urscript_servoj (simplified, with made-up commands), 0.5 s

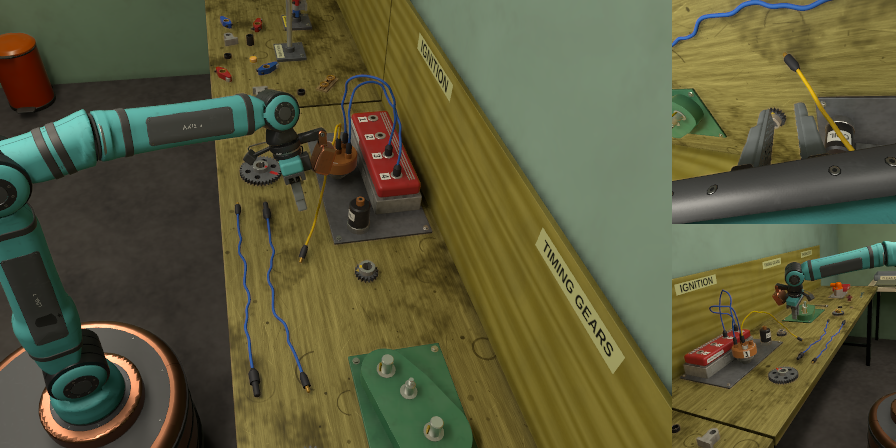R joints -20 -2 101 -23 78 22, 643 119 990, 19 -33 -92, 0 94 -34, 24. Camera 513 -836 1884, 16 69 -71, 98 -19 3
servoj([-0.3431, -0.0376, 1.7584, -0.3954, 1.3663, 0.3779])
rq_move(200)

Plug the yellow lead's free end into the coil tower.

servoj([-0.2885, -0.0451, 1.7635, -0.3512, 1.4051, 0.7355])
